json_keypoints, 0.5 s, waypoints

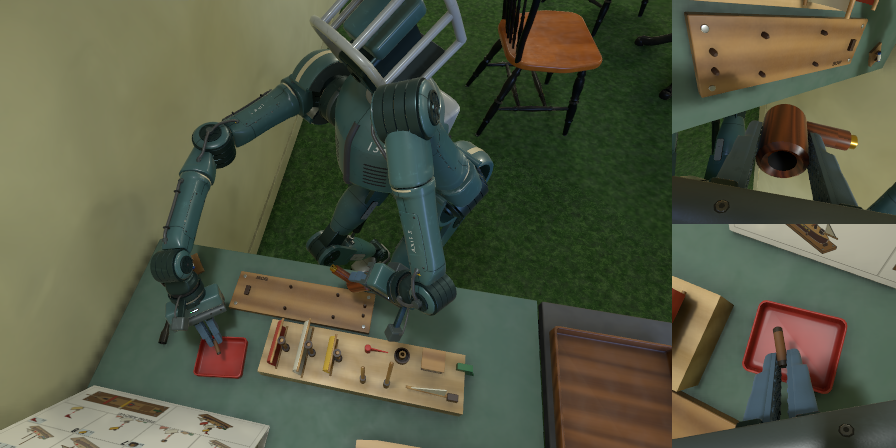R 613 67 83, 14 44 -89, 96 -30 0, 8. L 302 212 155, 14 -67 -73, 40 -63 66, 40. Base. Camera 544 471 962, -31 -43 -85, -76 65 -5
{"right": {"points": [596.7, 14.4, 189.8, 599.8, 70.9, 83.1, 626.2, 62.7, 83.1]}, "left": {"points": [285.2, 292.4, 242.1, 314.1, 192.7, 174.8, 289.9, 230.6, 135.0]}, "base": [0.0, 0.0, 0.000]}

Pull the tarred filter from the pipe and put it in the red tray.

{"right": {"points": [599.7, 15.4, 172.2, 609.0, 74.3, 67.2, 633.6, 65.0, 67.5]}, "left": {"points": [285.1, 292.5, 242.2, 312.0, 195.9, 171.8, 291.9, 227.5, 138.5]}, "base": [-0.2, -0.2, 0.000]}
